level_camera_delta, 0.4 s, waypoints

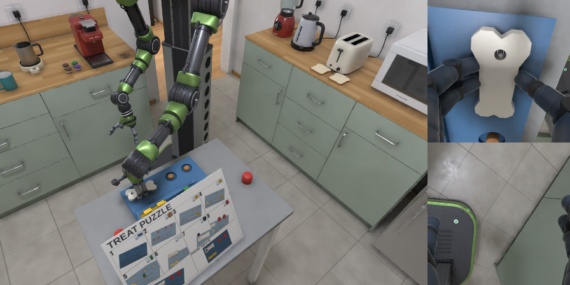R -466 1105 1117, -33 92 -20, -93 -29 21, 126, tips 0 -75 146, 12 74 147, -12 74 147. L -263 921 632, 1 100 -1, -60 1 80, 34, tips 0 25 144, 12 -26 145, -12 -26 146. Base. Camera 1826, 3 71 70, 100 -4 0

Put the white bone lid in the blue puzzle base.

R500500500t500500500i500500500m500500500 L500508501500500499485t500484495i500515496m500514496 B500500500
